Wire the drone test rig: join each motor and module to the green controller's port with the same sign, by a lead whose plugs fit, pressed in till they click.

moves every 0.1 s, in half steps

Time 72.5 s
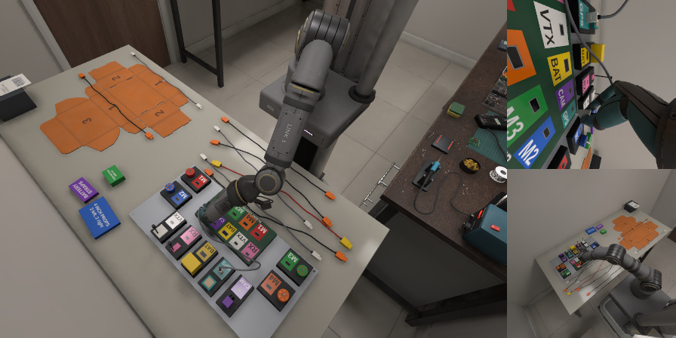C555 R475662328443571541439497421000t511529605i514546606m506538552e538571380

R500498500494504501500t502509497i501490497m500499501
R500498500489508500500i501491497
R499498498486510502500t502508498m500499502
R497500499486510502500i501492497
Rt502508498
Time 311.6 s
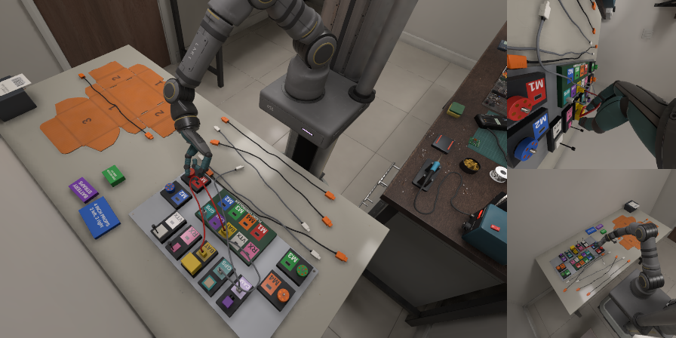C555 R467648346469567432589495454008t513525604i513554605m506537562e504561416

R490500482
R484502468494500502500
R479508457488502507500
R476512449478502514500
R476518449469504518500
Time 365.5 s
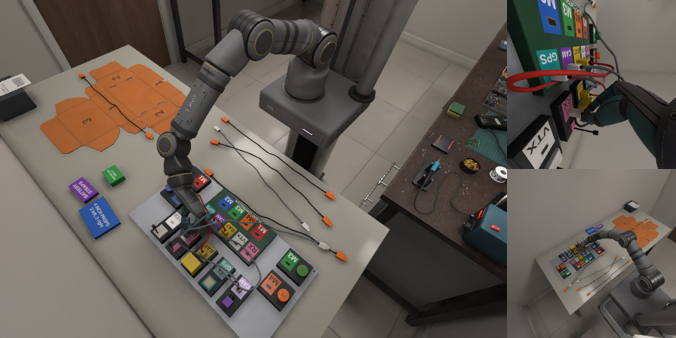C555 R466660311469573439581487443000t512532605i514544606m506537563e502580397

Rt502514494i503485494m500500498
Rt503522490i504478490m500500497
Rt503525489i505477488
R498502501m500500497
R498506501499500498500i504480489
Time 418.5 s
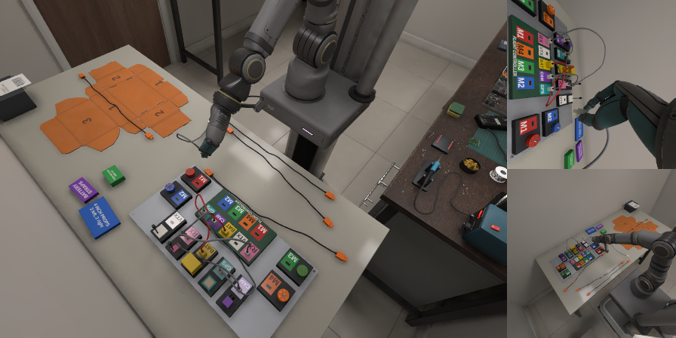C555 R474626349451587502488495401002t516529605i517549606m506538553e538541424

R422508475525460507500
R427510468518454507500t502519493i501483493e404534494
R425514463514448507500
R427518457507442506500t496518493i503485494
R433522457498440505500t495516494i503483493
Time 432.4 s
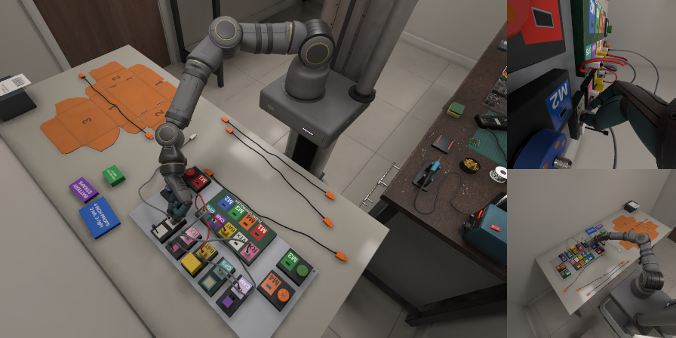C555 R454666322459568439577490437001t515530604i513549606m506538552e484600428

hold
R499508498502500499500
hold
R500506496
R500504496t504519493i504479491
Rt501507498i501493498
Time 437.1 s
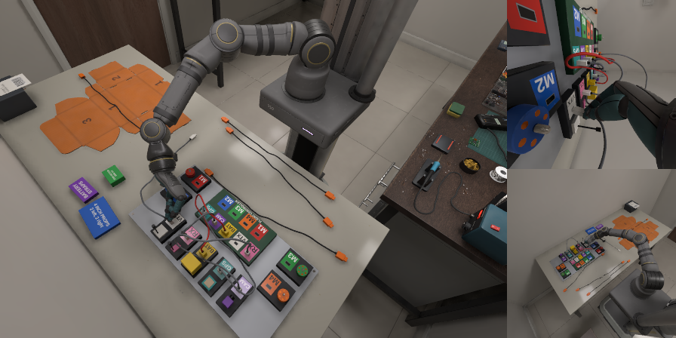C555 R453661322471572437582484444000t511538605i513547606m506537558e485600423

R506520498502498499500
R504520498m500500497
hold
R500518496m500500498
Rm500500498
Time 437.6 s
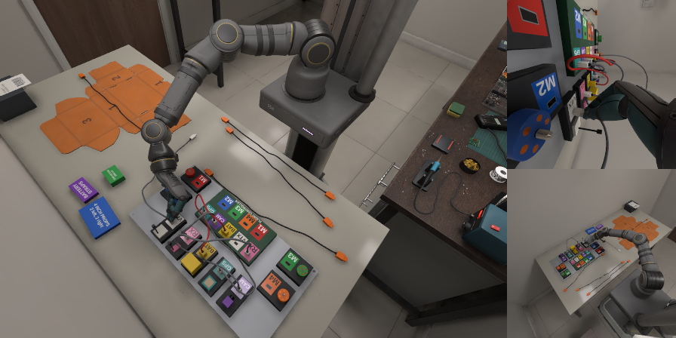C555 R454662322472572437582484445000t511538605i513547606m506538555e485600423

Rm500500498
hold
hold
R498520496501498497500
R498524496
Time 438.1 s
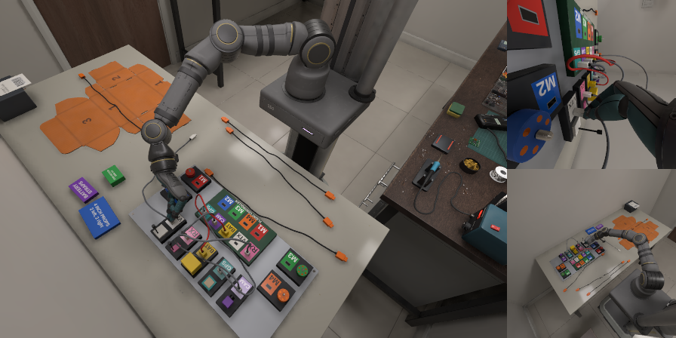C555 R454662322472572436582483446000t511539605i513547606m506538553e485600423

R497526497
R497528497501498497500
R497530497
hold
R498530494502498499500
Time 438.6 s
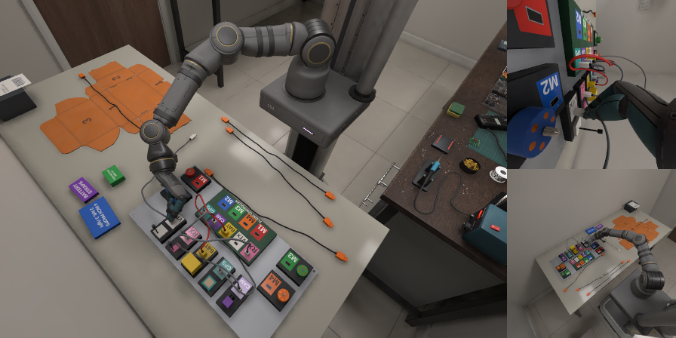C555 R454662322474571435582482447000t511539605i513547606m506538553e485602423

R499530494
R501530493
hold
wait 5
R499514498
R498502501t504523490
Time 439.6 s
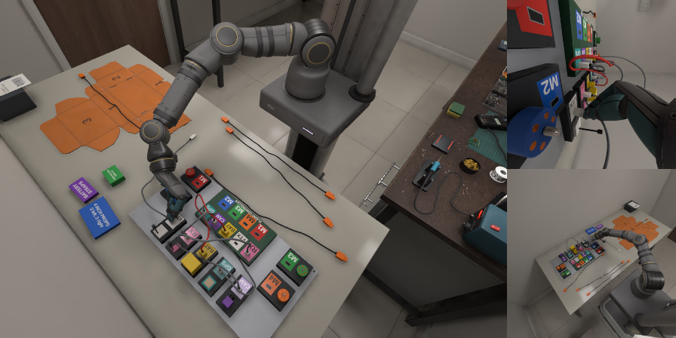C555 R454662322474571435583481447000t511539605i513547606m506538553e485602423

R498500501t503515493i503482492m500500501
Rt502500498i501495497m500499505
R500502500t501489500i499505499m500499507
Rt500487500i497506499
Rt501487500i498507500m500500505
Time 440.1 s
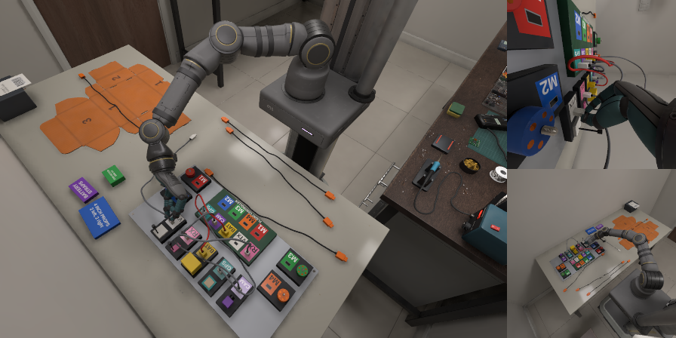C555 R454662322474572436583482447002t512529604i513550605m506537560e485601423

Ri499506500m500500502
Rt500498500i499502500m500500502
Rt500501500
R502496504i500499500
R503490507
R505482515
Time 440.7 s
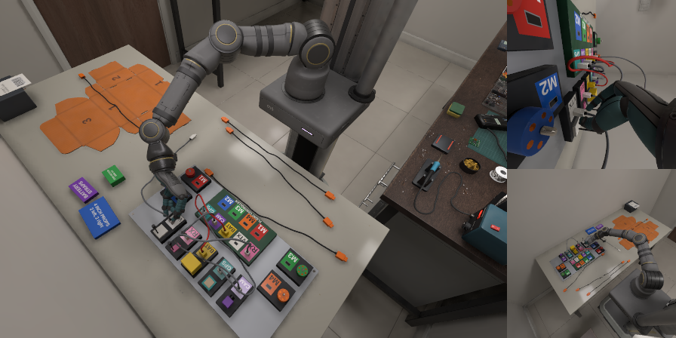C555 R454662323474572436583482447007t513526604i513553605m506537563e484600424

R508474523
R515458539502500499500
R523440558
R532420578507498497500
R539412590516496491500
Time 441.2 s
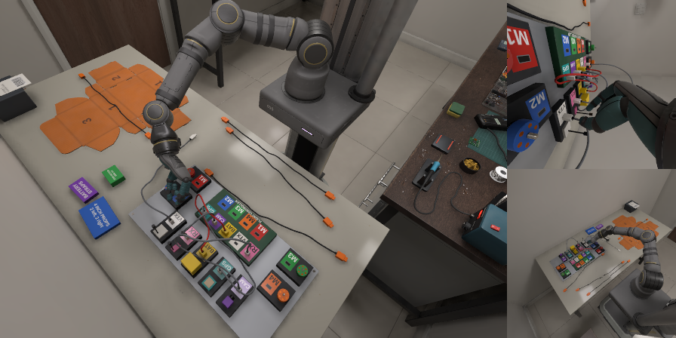C555 R457652332474573437583483446007t513526604i513553605m506537563e485590435

R542416591532494484500
R541428585548494475500
R537446571556494469500
R533460560561496465500
R528474549561496465500
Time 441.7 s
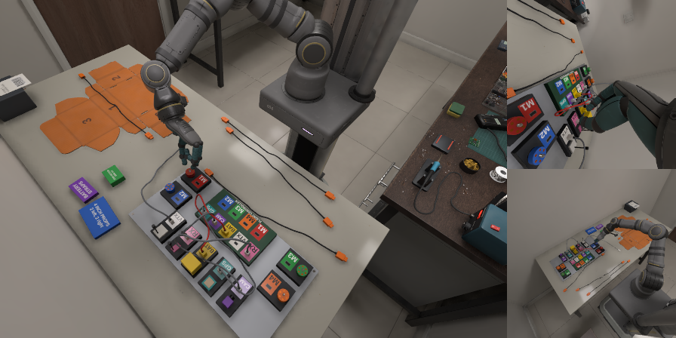C555 R466639350490592462582486444007t513526604i513553605m506537563e493571437

R525484544562498462500t500498500i500501500
R526496539561498460500
R524504535561500460500
R524516531559500459500
R523526527559500459500
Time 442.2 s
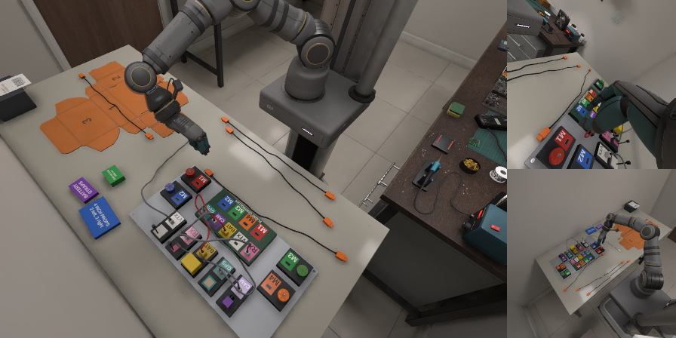C555 R472638359518598504579488439009t512524604i513554605m506537563e493572425

R524538525557500460500
R522548521558500462500
R521558517553500466500
R517564514545498472500
R513560510531498482500
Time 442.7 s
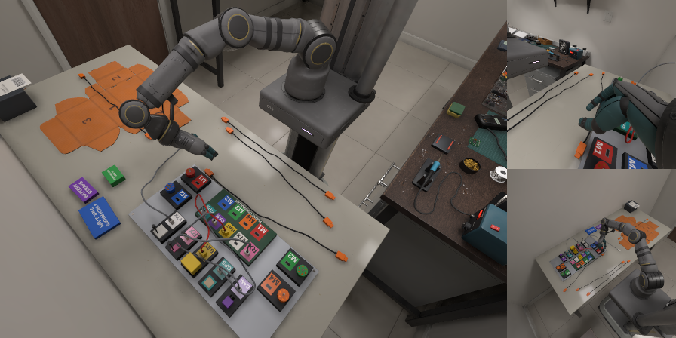C555 R478647365542581540576492436009t512524604i513554605m506537563e490589412

R509552507519498489500
R503534503
R503520501
hold
R500502500500500500500
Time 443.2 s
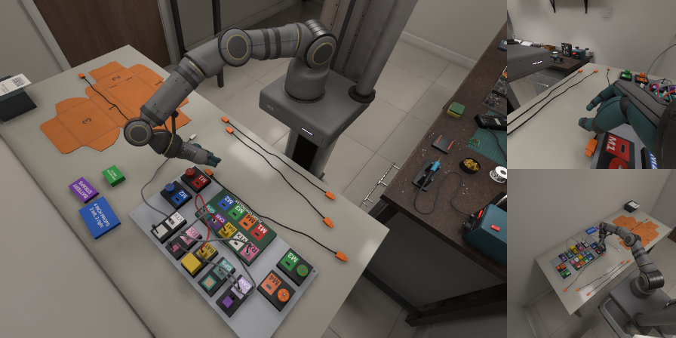C555 R479654366546575547576494436009t512524604i513554605m506537563e490596409

hold
hold
hold
B500499500
B500492500
B500478500
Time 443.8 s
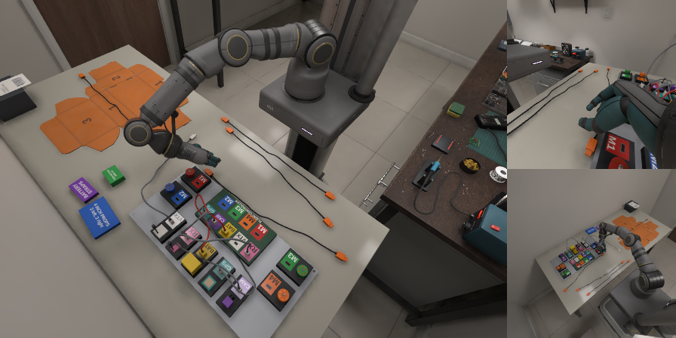C555 R479654366546575548576495436009t512524604i513554605m506537563e489596409

B500462500
B500449500
B499443500
B499442500
B500447500
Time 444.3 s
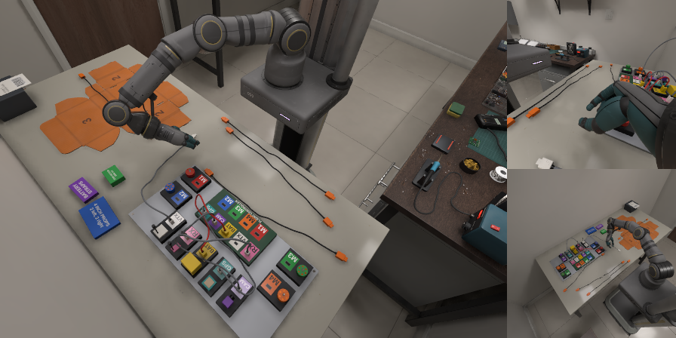C555 R460655384546575547576494436009t512524604i513554605m506537563e471596426

B500457500
B500472500
B500488500
hold
hold
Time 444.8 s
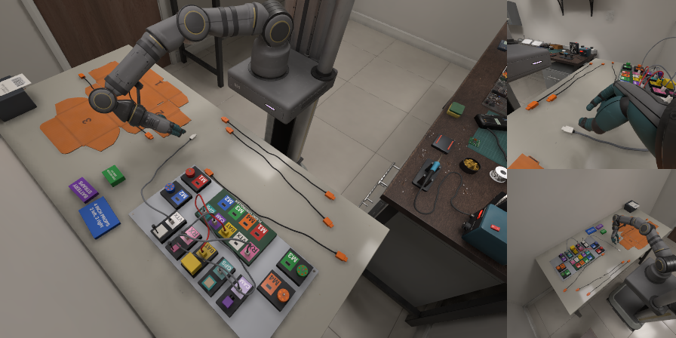C555 R450655392546575547576494436009t512524604i513554605m506537563e461596435

hold
hold
R500506500499502498500
R500514500498504496500
R501536502
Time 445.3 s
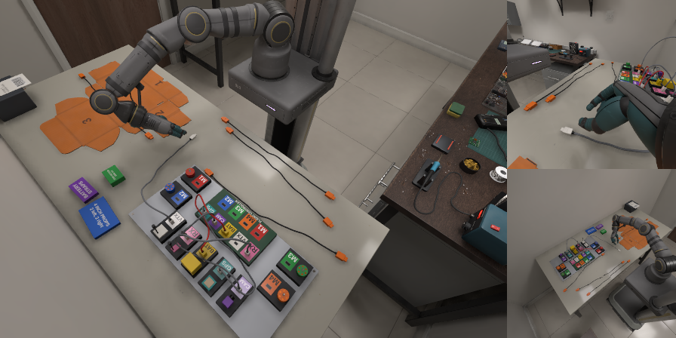C555 R450655392547575547576493435009t512524604i513554605m506537563e461597435

R501554502500500500500
R503558501
R502546499502496504500
R502528499
R500516500
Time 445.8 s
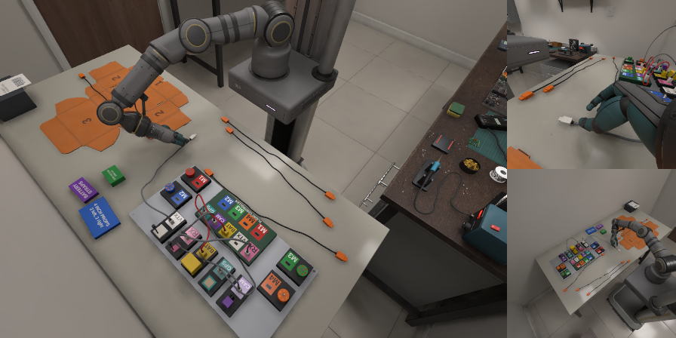C555 R451665392546575548576494436009t512524604i513554605m506537563e461604433

hold
hold
hold
R498500505500502500500
R498502512
R504508520
